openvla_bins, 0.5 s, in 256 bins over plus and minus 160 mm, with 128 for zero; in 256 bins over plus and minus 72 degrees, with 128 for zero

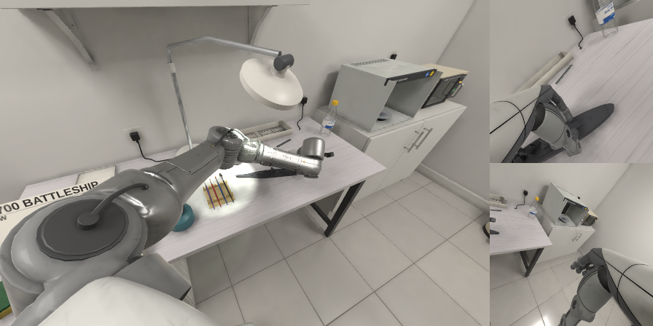R 559 74 326, 0 75 66, 57 -55 62, 104, tips 9 -10 133, 25 112 135, 7 113 135, -11 113 131. L 244 31 887, 0 75 66, 20 65 -74, 7, tips 17 -34 123, 18 -67 124, 7 -47 76, -11 -43 69. Base. Head 34 41. Camera 629, 0 -75 -66

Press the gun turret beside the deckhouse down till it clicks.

128 128 128 128 128 128 255 128 128 128 128 128 128 128 128 128 128 128 128 128 125 125 128 128 128 20 128 128 128 128 128 127 128 128 130 128 127 129 128 128 128 128 128
